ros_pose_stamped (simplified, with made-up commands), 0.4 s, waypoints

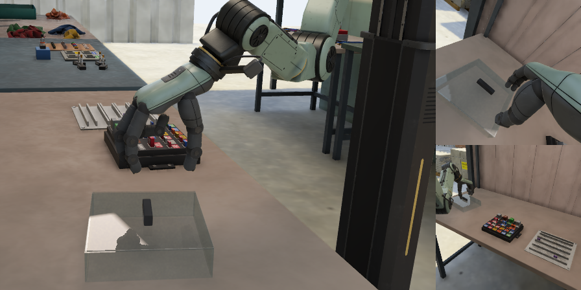R 663 355 969, 5 -1 -100, 99 -9 5, 74, tips 20 6 149, 30 98 150, 8 100 150, -13 49 79. Base. Camera 925 1188 1269, -38 -88 -29, -92 38 6
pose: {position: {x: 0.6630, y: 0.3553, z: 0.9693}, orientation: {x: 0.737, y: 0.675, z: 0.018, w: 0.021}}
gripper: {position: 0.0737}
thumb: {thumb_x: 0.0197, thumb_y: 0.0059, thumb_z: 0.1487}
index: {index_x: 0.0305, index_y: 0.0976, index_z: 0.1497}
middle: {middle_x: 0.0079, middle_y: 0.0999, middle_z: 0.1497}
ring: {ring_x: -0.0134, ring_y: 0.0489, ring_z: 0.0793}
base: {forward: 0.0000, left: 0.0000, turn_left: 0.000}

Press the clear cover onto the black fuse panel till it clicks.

pose: {position: {x: 0.6868, y: 0.3896, z: 0.9636}, orientation: {x: 0.767, y: 0.642, z: 0.013, w: 0.019}}
gripper: {position: 0.0432}
thumb: {thumb_x: 0.0196, thumb_y: 0.0227, thumb_z: 0.1488}
index: {index_x: 0.0305, index_y: 0.0832, index_z: 0.1497}
middle: {middle_x: 0.0079, middle_y: 0.0846, middle_z: 0.1497}
ring: {ring_x: -0.0134, ring_y: 0.0487, ring_z: 0.0787}
base: {forward: -0.0001, left: 0.0000, turn_left: 0.000}
